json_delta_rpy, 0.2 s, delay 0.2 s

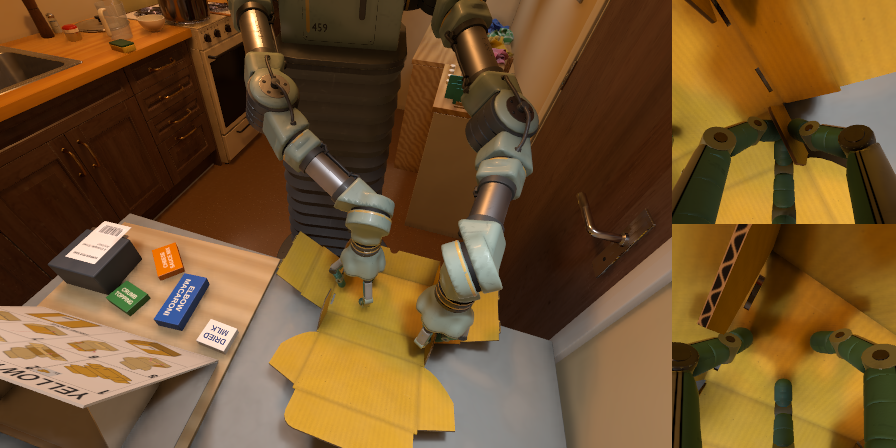R 494 114 16, 0 -1 -100, 16 99 -1, 56, tips 0 -39 146, 29 18 145, -30 17 145. L 608 263 58, -4 1 -100, 18 98 0, 4, tips 0 12 144, 8 -4 143, -8 -5 143. Base. Camera 907 101 649, -69 -8 -72, -14 99 3

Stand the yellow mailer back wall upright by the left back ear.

{"right": {"grip": 0.43}, "left": {"thumb": {"thumb_x": 0.0, "thumb_y": -11.7, "thumb_z": -7.1}, "index": {"index_x": -13.4, "index_y": 7.6, "index_z": -11.1}, "middle": {"middle_x": 13.1, "middle_y": 7.6, "middle_z": -11.0}}}
